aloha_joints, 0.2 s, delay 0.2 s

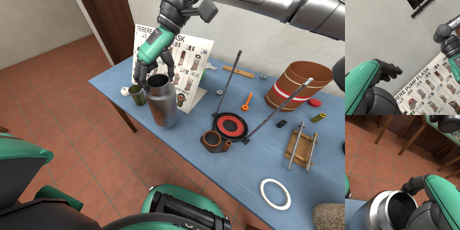R joints 113 -3 -87 63 131 -82 -68, 435 176 223, 0 0 -100, -70 72 0, 64, tips 15 9 124, 24 88 125, 6 87 125, -10 41 57, -22 41 52. L joints 77 74 0 99 105 -97 -6, 432 371 471, 30 -21 -93, -76 54 -36, 96, tips 15 12 123, 21 -106 124, 4 -106 125, -13 -107 122, -28 -104 102. Torso joints 160. Base. Head 19 41. Camera 179 28 450, 53 24 -81, 31 -95 -8
[1.341, 1.289, 0.007, 1.733, 1.831, -1.697, -0.109, 1.00, 0.015, 0.012, 0.123, 0.021, -0.106, 0.124, 0.004, -0.106, 0.125, -0.013, -0.107, 0.122, -0.028, -0.104, 0.102, 1.971, -0.056, -1.516, 1.095, 2.294, -1.437, -1.187, 0.66, 0.015, 0.009, 0.124, 0.024, 0.088, 0.125, 0.006, 0.087, 0.125, -0.010, 0.041, 0.057, -0.022, 0.041, 0.052, 0.160, 0.000, 0.000, 0.000, 0.330, 0.721]

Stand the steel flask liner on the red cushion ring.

[1.341, 1.290, 0.008, 1.734, 1.833, -1.698, -0.108, 1.00, 0.015, 0.012, 0.123, 0.021, -0.106, 0.124, 0.004, -0.106, 0.125, -0.013, -0.107, 0.122, -0.028, -0.104, 0.102, 2.016, -0.058, -1.507, 1.080, 2.329, -1.463, -1.177, 0.51, 0.018, 0.046, 0.116, 0.023, 0.068, 0.124, 0.006, 0.068, 0.121, -0.011, 0.043, 0.055, -0.022, 0.042, 0.051, 0.160, 0.000, 0.000, 0.000, 0.330, 0.721]
